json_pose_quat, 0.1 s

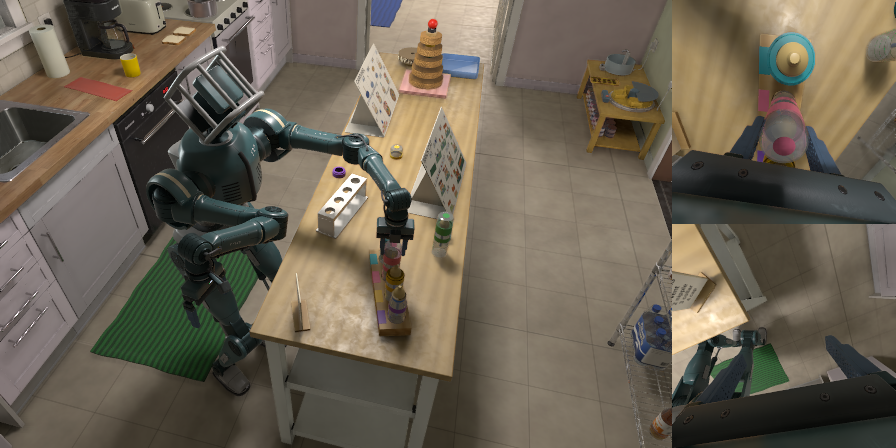R 349 -395 253, 0 -1 -100, 17 -99 1, 110. L 602 134 159, 0 0 -100, 87 49 0, 54. Base. Camera 1091 -897 1297, -42 61 -67, 83 56 0
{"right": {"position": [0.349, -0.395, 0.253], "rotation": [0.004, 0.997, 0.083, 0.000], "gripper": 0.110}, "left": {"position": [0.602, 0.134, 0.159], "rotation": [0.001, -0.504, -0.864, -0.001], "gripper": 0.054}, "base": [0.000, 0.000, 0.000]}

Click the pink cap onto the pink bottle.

{"right": {"position": [0.349, -0.395, 0.254]}, "left": {"position": [0.602, 0.134, 0.165], "rotation": [0.000, -0.504, -0.863, 0.000], "gripper": 0.044}}
